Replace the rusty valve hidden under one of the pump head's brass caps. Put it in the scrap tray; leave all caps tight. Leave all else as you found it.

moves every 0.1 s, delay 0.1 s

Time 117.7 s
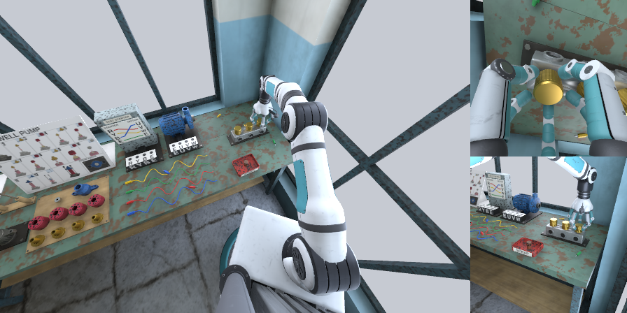C559 R539678423500600500402500518054t500465646i533489646m521528647r479528647l467489646e547580327 E518558

R500499498501464500500t500505500i495502500m497496500r503495500l507503500
R501498498500479500500t500506500i494502500m497496500r503495500l505502500
R501499499t500506500i494502500m497496500r503496500l506502500
Rt500504498i495502498m497496498r504496498l505501498
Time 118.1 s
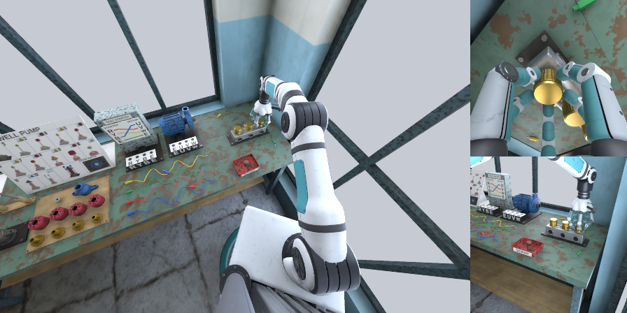C559 R539678423500600500406500466044t500470647i529491647m518524647r482523647l472491647e547580327 E518558

Rt500512494i483506491m489485492r511485491l517506492
R500499499501502500500t500520489i472509483m483477484r517476483l527509484
R501498499501514500500t500521488i471509481m482476482r518475481l529509482
R501498499500528500500t500524486i467511477m480473478r520471477l532510478
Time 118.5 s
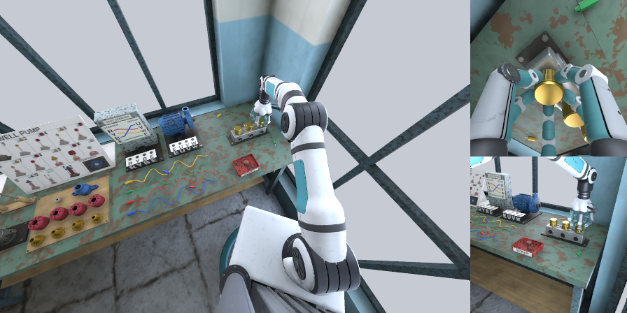C559 R539678423500600500406500467037t500473646i525492646m516521646r485521646l475492646e547580327 E518558

R501498499500541500500t500525486i467511477m479472478l533510477
R501497499500550500500t500526484i465512475m478471475r521469474l535511475
R500497499500554500500t500527484i464512474m478470475
R500497499500554500500
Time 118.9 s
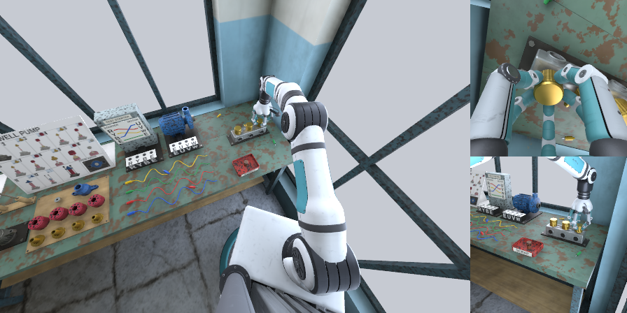C559 R539678423500600500402500521036t500474645i525492646m516521645r485521646l475492645e547580327 E518558

R500497499500554500500m478470474r522468473l536511474
R501497499500555500500
R501497499500555500500
R501497499500554500500
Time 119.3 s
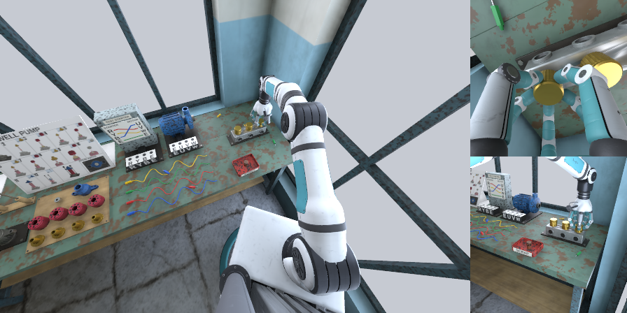C559 R539679423500600500448500585036t500474645i525492646m516521645r485521646l475492645e547581327 E518558

R501497498501554500500
R500497498501555500500m478471475r521469474
R500497499500555500500
R500497499500554501500
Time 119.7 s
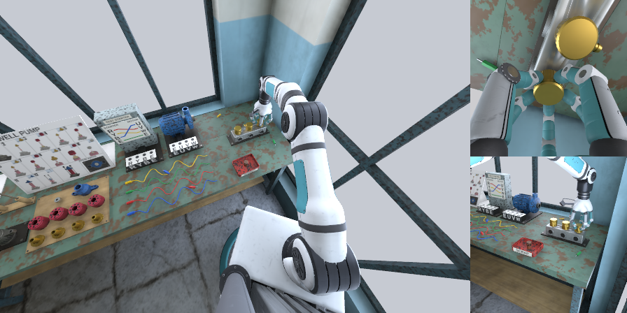C559 R539679423500600500525500597036t500474645i525492646m516521645r485521646l475492645e547580327 E518558

R501497499500554500500
R501497499500554500500
R500497499500554500500
R500497499501555500500
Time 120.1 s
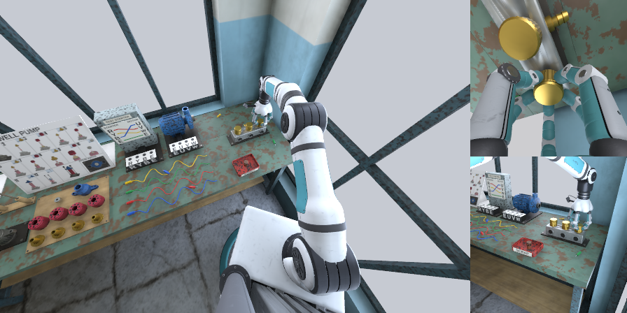C559 R539679423500600500587500549036t500474645i525492646m515521645r485521646l475492645e547581327 E518558

R500497499501555500500
R500497499500554500500
R501497499500554500500
R501497499500553500500
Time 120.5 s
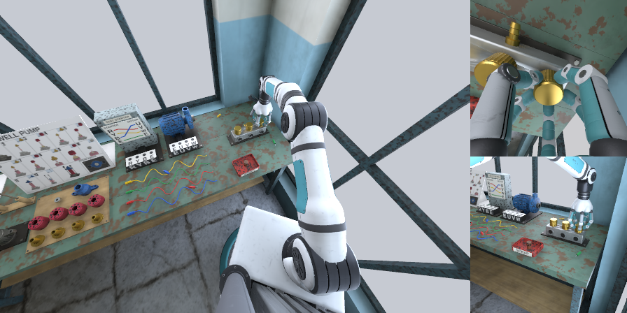C559 R539679423500600500596500472036t500474645i525492646m515521645r485521646l475492645e547581327 E518558

R501497499501546500500
R500497499501537500500t500520489i472509483m483476483r516475482l528508483
R500497499500522500500t500507497i490503496m494491496r506490496l511503496
Rt500499500i500500501m500500501r500500501l500500501
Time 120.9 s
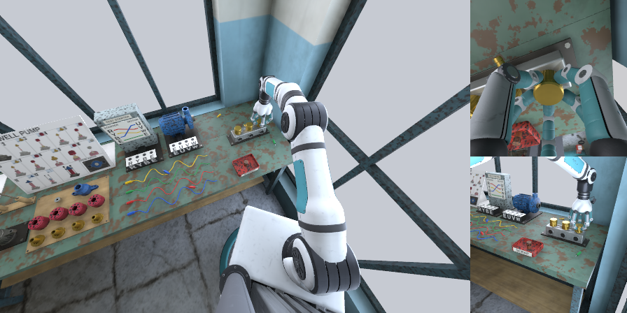C559 R539679423500600500557500418036t500474645i525492646m515521645r485521646l475492645e547580327 E518558

Ri501500500m500501500r500501500l499500500
R501498499500497500500r500500499
R501499498500485500500t500500499i500500499m500500499r500500499l500500499
R501499498500471500500t500497500i502499499m501501499r499501499l498499499
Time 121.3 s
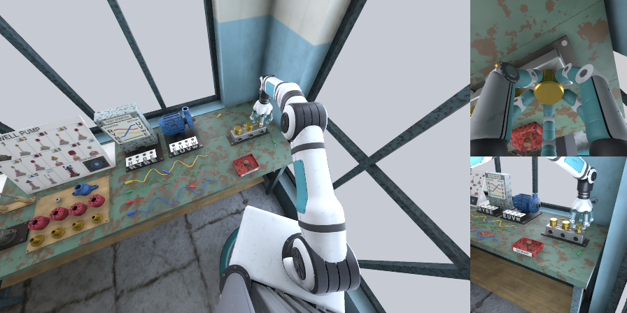C559 R539678423500600500552500415041t500472646i527492647m517524647r483524647l473492647e547581327 E518558

R500499498500459500500t500494500i506498499m504504499r497504499l495498499
R500499499500450500500t500493501i506498500m504505500r496505500l494498500
R501499499500446500500t500496501m503504501
R501499498500446500500i502499501r499502501l498499501
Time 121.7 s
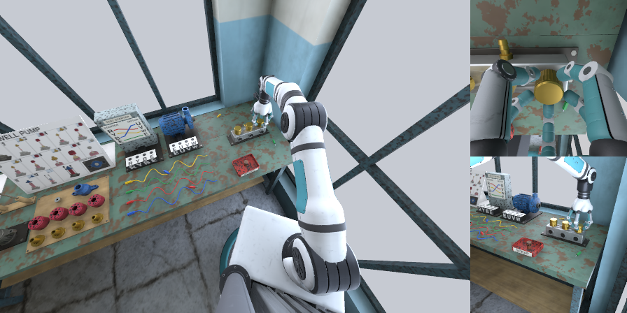C559 R539678423500600500590500456049t500467646i531490646m519526646r481526646l469490646e547581327 E518558

R501499498500446501500
R500498499500446501500
R501499499500446500500
R501499498500446500500
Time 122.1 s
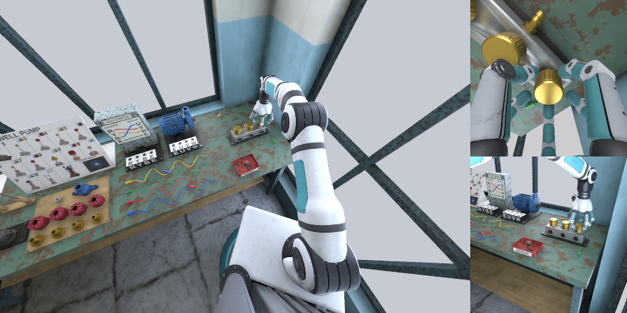C559 R539678423500600500594500534054t500465647i533489646m521528647r480528647l467489647e547580327 E518558

R501499498500446500500
R500498499500446500500
R500499499500445500500
R500499499500445500500
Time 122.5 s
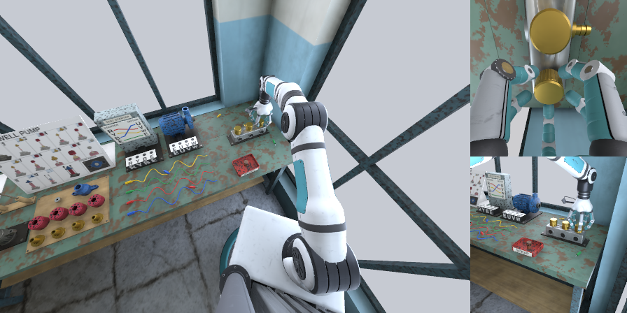C559 R539678423500600500541500591054t500465647i533489647m521528647r480528647l467489647e547580327 E518558

R501499499500446500500
R501498498500446500500
R501499498500446500500
R500498499500446500500
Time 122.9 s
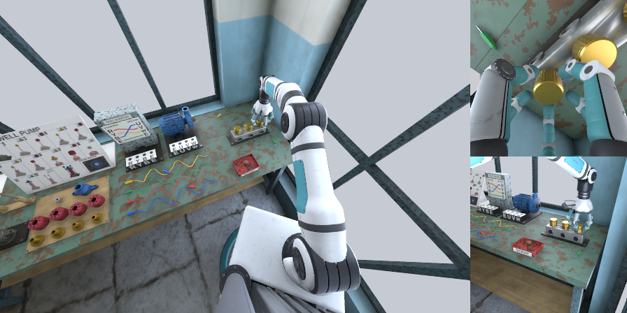C559 R539678423500600500463500593054t500465647i533489646m521528647r480528647l467489647e547581327 E518558

R500499499500446500500
R500499499500446500500
R501499499500446500500
R501498499500447500500t500502500i499500500m499499500r501498500l502501500
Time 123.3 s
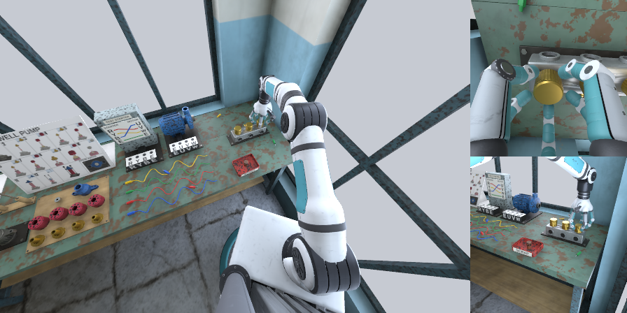C559 R539678423500600500408500538054t500465647i533489646m521528647r480528647l467489647e547581327 E518558

R501499498500454500500t500505500i495501500m498496500r503495500l505502500
R500499498501464500500t500505500
R500499498501479500500t500505500i495502500m497496500r503495500l505501500
Rt500505500i495502500m497496500r503496500l505501500
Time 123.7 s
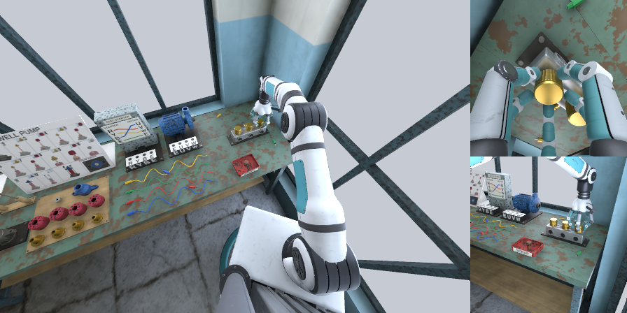C559 R539679423500600500404500472046t500469647i530490647m519526647r482525647l470491647e547580327 E518558

Rt500504500i496502500m497496500l504501500
Rt500506497i492503496m495493496r506493496l508503496
R501499499500502501500t500517491i477507487m486481488r515479486l524508487
R501499499500513501500t500523487i471509481m482476482r519473480l530510481
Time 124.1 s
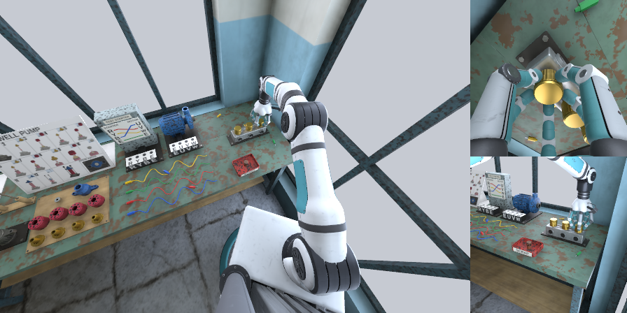C559 R539678423500600500406501466039t500472647i526492647m516522647r484522647l473491647e547580327 E518558

R501498499500527500500r518474481
R500498499500540500500t500524486i469510479m480474479r519471477l532509478
R500497499500548500500t500526484i466511476m478471476r521468474l535510475
R500497499500552500500t500529482i463513472m476469472r523466470l538511471
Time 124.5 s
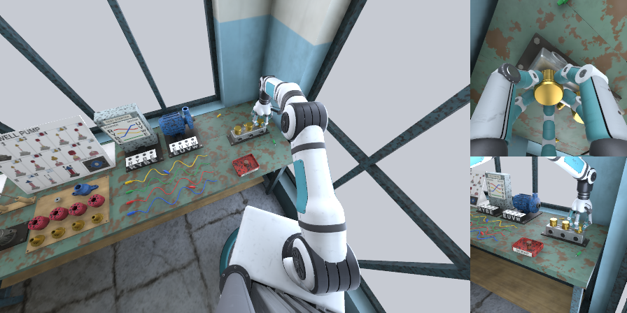C559 R539679423500600500400500501036t500474646i525492645m516521645r485521646l475492646e547580327 E518558

R501497499500553500500
R501497499500553500500t500529481
R501497499500553500500i463512472
R500497499500553500500
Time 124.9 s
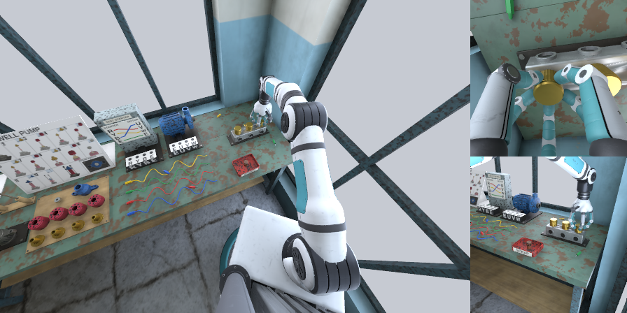C559 R539679423500600500429500571036t500474646i525492645m516521645r485521646l475492645e547580327 E518558

R500497499500553500500
R501497499501552500500
R501497499501552500500
R501497499500553501500
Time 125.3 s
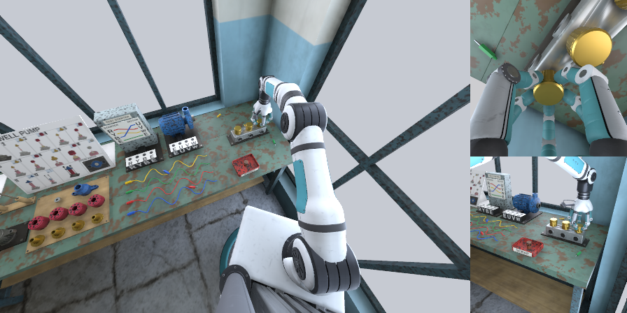C559 R539679423500600500499500600036t500474645i525492645m516521645r485521646l475492645e547580327 E518558

R501497499500553501500
R501497499500553500500
R500497499500553500500
R500497499500553500500
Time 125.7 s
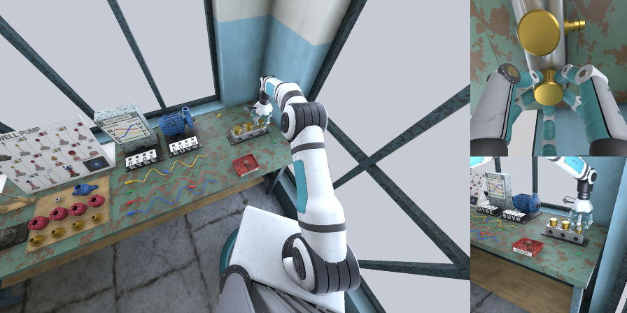C559 R539679423500600500570500572036t500474645i525492645m516521645r485521646l475492645e547581327 E518558

R501497498501552500500
R501497498501552500500t500528482m476470472r522465469
R501497499500553500500
R501497499500553500500
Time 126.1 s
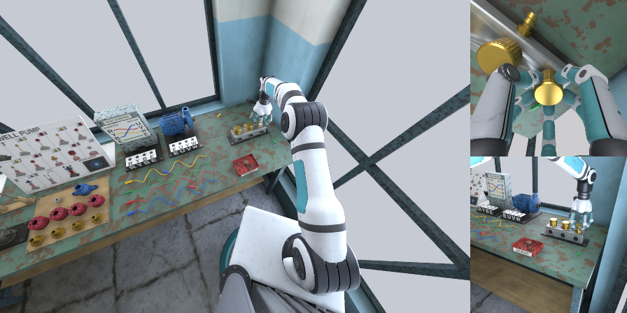C559 R539679423500600500600500503036t500474645i525492645m516521645r485521646l475492645e547580327 E518558

R500497498500552500500
R500497498501546500500
R500497499501538500500
R501497499500528500500m474471473l539509472
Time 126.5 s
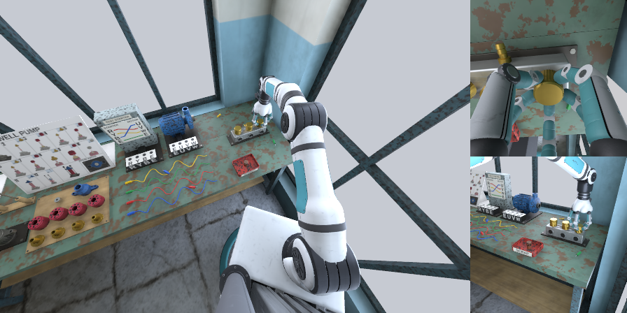C559 R539679423500600500576500434036t500474645i525491645m516520645r486522646l475493645e547580327 E518558

R501497499500520500500
R501497499500511500500i464515472m472473472r518463470l539505472
R501497499500505500500i464517472m470474472r516462470l539502472
Ri465519472m469475472
